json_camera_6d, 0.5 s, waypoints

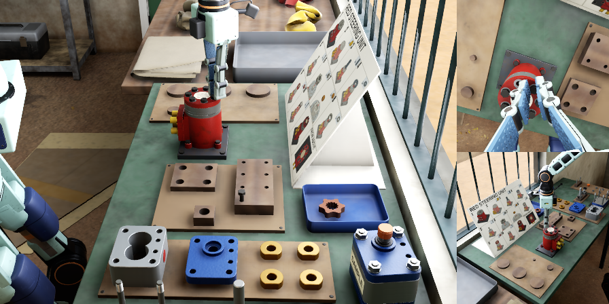R -25 -140 1268, 2 84 54, 51 45 -73, 12. Base. Camera 1527, -2 -85 -53
{"arm": {"position": [-0.025, -0.140, 1.268], "rotation": [0.858, -0.290, 0.424, 0.514, 0.452, -0.729], "gripper": 0.012}, "base": [0.000, 0.000, 0.000]}

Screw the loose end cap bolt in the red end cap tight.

{"arm": {"position": [-0.024, -0.138, 1.264], "rotation": [0.999, -0.029, 0.016, 0.029, 0.535, -0.845], "gripper": 0.007}, "base": [0.000, 0.000, 0.000]}
